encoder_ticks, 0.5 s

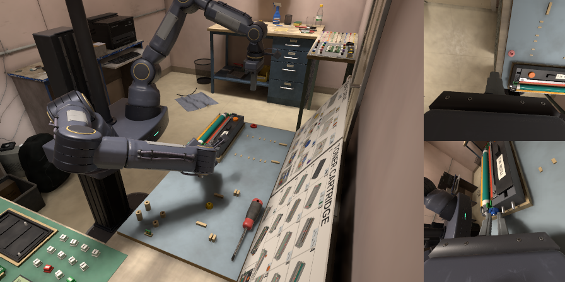R joints 33 69 50 87 -13 67 -52, 429 -29 56, -45 74 -50, 74 0 -67, 12. L joints 18 26 11 83 -26 70 1, 501 344 167, 0 0 -100, 0 -100 0, 0. Torso joints 516. Base. Camera 818 -737 636, -36 75 -55, 91 42 -2
2418,2830,2621,3042,1902,2811,1452,12,2249,2349,2172,2987,1751,2848,2058,0,516,0,0,2048

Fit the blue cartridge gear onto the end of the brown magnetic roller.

2422,2828,2621,3043,1904,2810,1452,27,2250,2349,2172,2987,1751,2848,2058,0,516,0,0,2048
